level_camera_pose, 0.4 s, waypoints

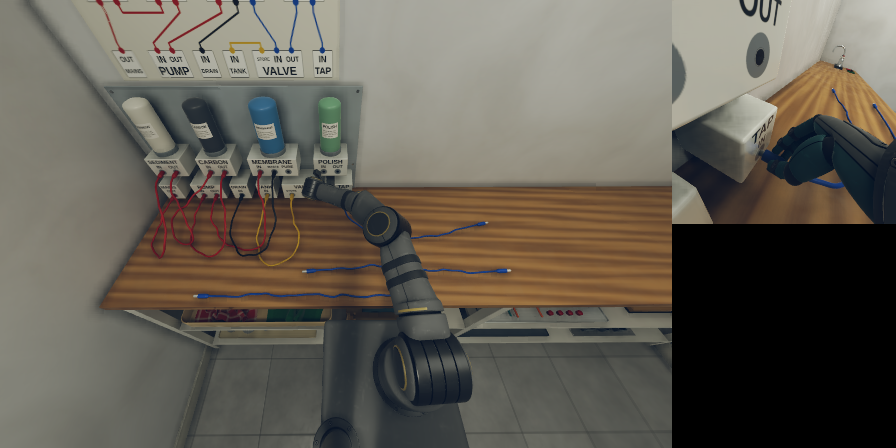R 30 654 643, -1 86 51, 100 0 3, 8, tips 15 29 104, 20 49 105, 5 50 104. Base. Head 0 52. Camera 1538, 0 79 61, 100 0 0
R508663411499586551600500503008t500500500i500500500m500500500 B500500500 E500500

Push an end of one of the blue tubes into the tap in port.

R507664412499586551600500503000t501519493i498490496m500491496
